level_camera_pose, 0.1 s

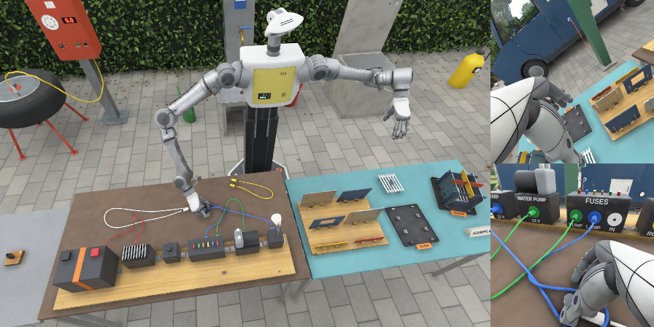R -196 1311 680, 54 84 6, 11 0 -99, 11, tips 17 31 121, 18 70 123, 6 47 80, -11 43 71. L 700 871 897, 0 100 0, -14 0 99, 104, tips 9 10 133, 25 -112 135, 6 -113 135, -11 -113 131. Base. Camera 2114, 0 79 61, 100 -1 0
R451828420554584506511500401011t500500500i500500500m500500500r500500500 L675718474500600500486500599104t500500500i500500500m500500500r500500500 B500500500

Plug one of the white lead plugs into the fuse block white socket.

R451829420554584506511500401006t500504501i500496501r500501500
